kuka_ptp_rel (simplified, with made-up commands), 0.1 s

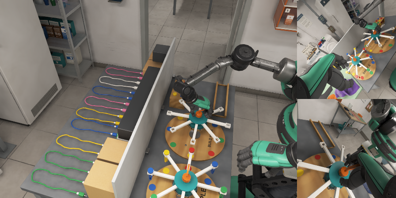R joints 107 6 -110 61 126 -116 -155, 455 -51 168, -3 0 -100, -88 -48 3, 42, tips 15 18 124, 21 75 125, 4 76 125, -13 76 122, -28 77 110. L joints 106 102 -45 123 118 -100 10, 266 357 417, 0 0 -100, -94 35 0, 46, tips 15 -16 125, 21 -77 126, 4 -77 125, -12 -78 122, -28 -80 109. Torso joints 290. Base. Camera 451 790 1023, 22 -70 -68, -96 -29 -1

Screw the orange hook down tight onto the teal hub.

R: PTP_REL {A1 0.03, A2 -0.09, A3 0.02, A4 0.02, A5 0.05, A6 0.00, A7 0.13}
L: PTP_REL {A1 0.04, A2 0.25, A3 -0.09, A4 -0.04, A5 0.09, A6 0.05, A7 -0.24}
L: GRIP(46.2)
